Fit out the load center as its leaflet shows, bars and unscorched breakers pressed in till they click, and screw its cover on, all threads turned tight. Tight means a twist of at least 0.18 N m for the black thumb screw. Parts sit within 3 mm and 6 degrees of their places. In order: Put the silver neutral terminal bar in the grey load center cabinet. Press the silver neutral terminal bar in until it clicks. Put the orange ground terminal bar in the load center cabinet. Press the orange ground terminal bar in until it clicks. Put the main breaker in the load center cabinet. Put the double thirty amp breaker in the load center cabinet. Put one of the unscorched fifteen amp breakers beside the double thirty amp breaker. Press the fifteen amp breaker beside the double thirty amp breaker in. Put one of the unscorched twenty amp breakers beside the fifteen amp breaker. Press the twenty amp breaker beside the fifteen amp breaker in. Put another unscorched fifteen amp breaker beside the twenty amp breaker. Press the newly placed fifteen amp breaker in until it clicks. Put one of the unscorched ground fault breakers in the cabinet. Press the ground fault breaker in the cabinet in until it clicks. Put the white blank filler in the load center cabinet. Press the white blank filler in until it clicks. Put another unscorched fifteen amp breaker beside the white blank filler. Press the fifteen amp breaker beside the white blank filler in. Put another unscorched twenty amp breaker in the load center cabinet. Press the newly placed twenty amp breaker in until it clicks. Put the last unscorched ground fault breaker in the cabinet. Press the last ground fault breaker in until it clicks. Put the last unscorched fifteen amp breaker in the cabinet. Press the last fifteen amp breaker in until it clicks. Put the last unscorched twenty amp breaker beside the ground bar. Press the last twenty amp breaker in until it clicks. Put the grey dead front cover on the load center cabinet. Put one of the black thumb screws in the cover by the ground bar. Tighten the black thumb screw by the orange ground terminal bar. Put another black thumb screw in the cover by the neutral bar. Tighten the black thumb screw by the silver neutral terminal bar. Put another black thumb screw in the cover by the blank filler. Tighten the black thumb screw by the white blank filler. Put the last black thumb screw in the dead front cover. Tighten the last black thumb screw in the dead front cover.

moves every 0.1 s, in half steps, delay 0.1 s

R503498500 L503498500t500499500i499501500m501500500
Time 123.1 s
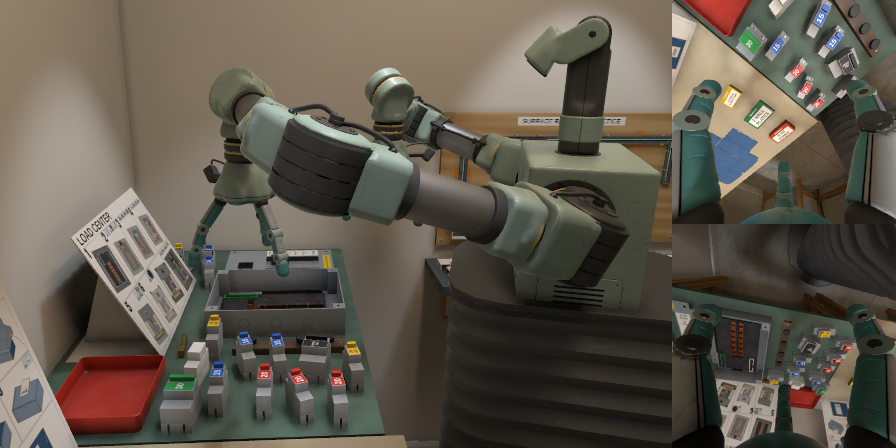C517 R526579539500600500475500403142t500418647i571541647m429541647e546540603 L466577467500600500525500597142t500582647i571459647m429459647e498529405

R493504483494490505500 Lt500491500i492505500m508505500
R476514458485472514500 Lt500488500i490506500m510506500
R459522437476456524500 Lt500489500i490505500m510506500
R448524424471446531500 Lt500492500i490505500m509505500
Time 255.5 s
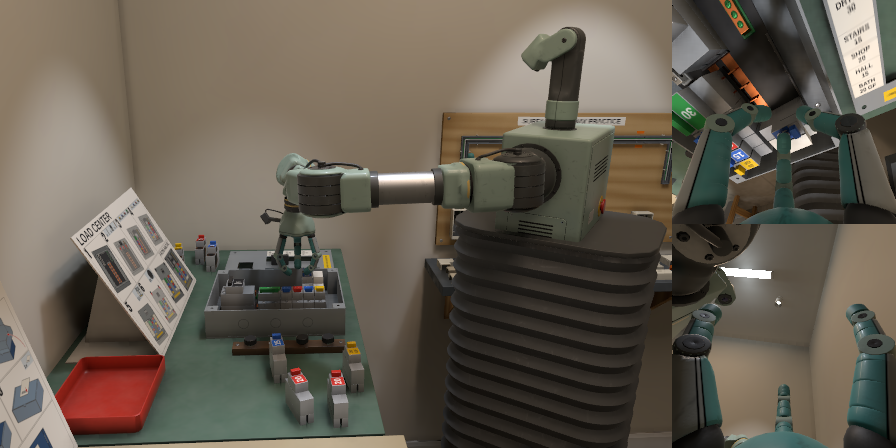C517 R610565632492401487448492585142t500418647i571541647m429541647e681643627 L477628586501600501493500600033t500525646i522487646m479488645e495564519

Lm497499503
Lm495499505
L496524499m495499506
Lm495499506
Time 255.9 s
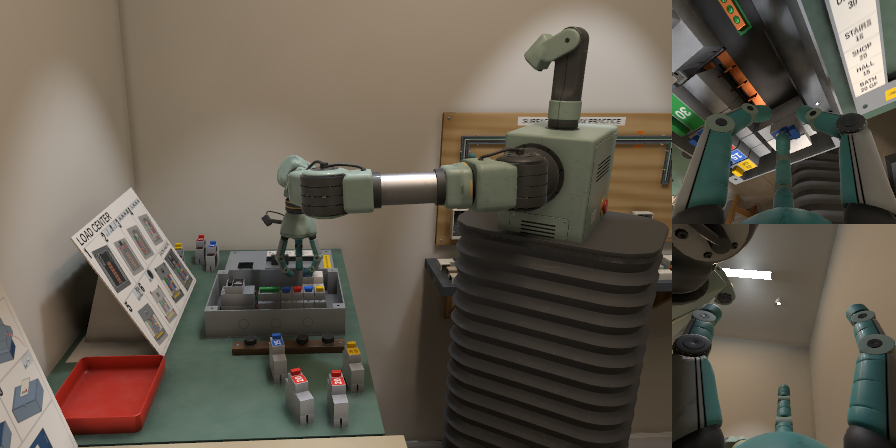C517 R610566632493401487448492585142t500418647i571541647m429541647e680643627 L478629587501600500493500600033t500525646i522487646m480488643e495564519

Lm494499507
L497522498
L495508497m493499507
L495492497t500502500i502499500m490498506
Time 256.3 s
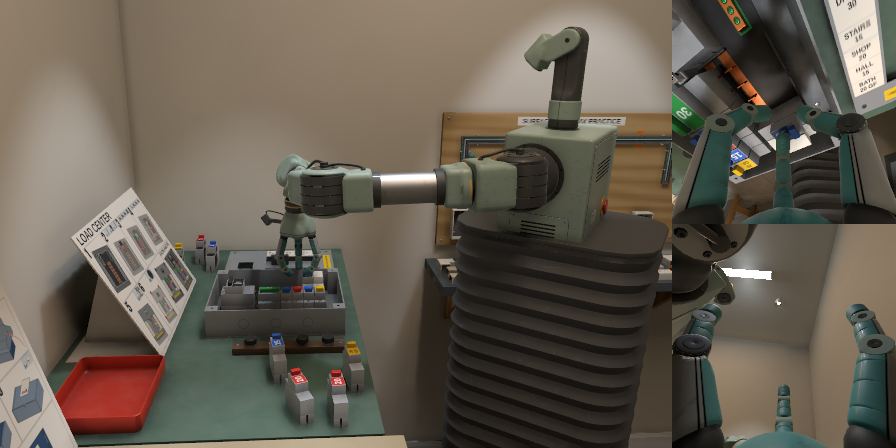C517 R610566632493401487448492585142t500418647i571541647m429541647e680643627 L478629587502600500493500600033t500525646i522487646m480487645e495564519

L496478492m490497506
L500464483m491497504
L508454447500498503500m494497502
L511452408502494501500m502500497
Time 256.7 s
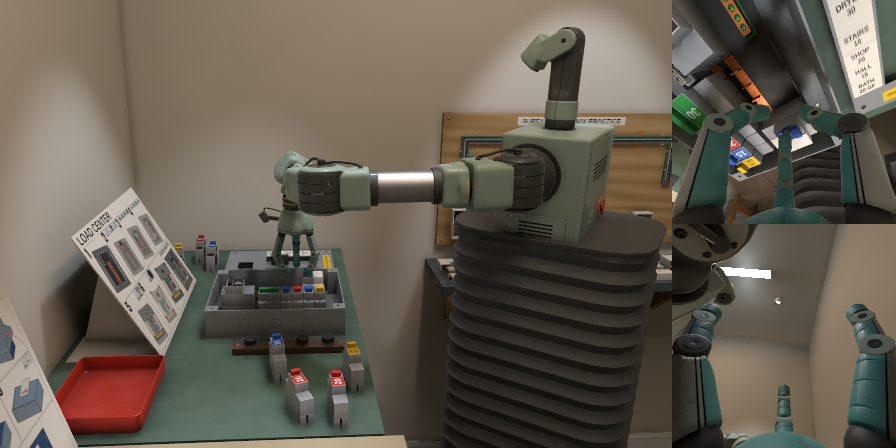C517 R609566633492401487448493585142t500418647i571541647m429541647e680643627 L476627586501600500493500600041t500527646i523486646m471485651e495562518

L513468367502490501500m505501496
L512482347500486500500m505501496
L512494334500484500500
L511498332498484499500
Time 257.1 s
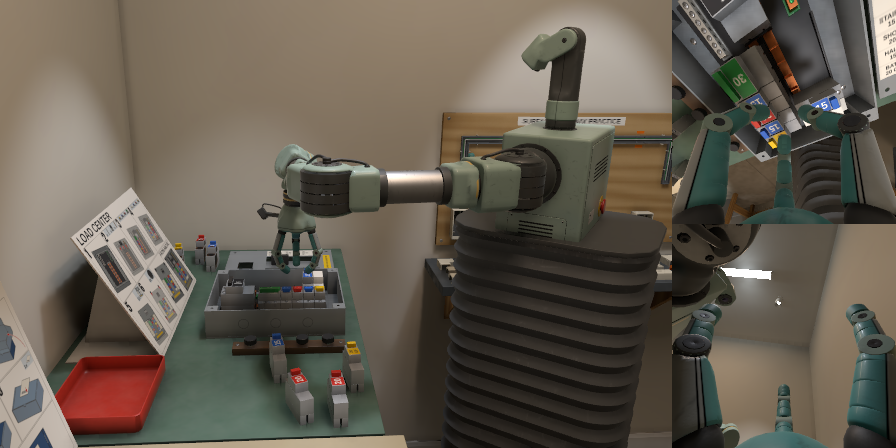C517 R610565632492401487448492585142t500418647i571541647m429541647e681643627 L478620564500600501487499599039t500527646i523486646m476486647e500559493

L514498331500482500500
L515498332498482499500
L515498332500482500500
L514498331498482499500
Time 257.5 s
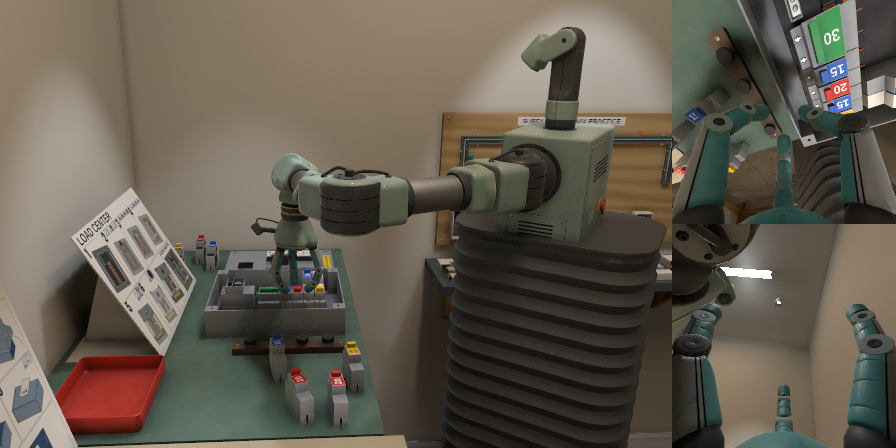C517 R609565632492401487448492585142t500418647i571541647m429541647e681643627 L480621538500600501478499598038t500527646i523486646m476486646e509559474

L514498331498482499500
L514498331498482499500
L513498333500484500500
L514500334499484502500
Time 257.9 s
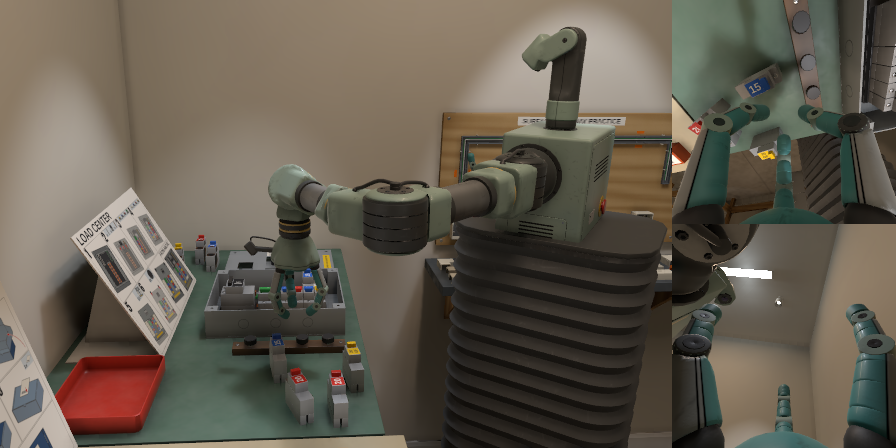C517 R609565632492401487448492585142t500418647i571541647m429541647e680643627 L482621510500600501468499595038t500527646i523486646m476486646e525559454

L513510346499486502500
L512522362497488500500
L509532401
L505538440
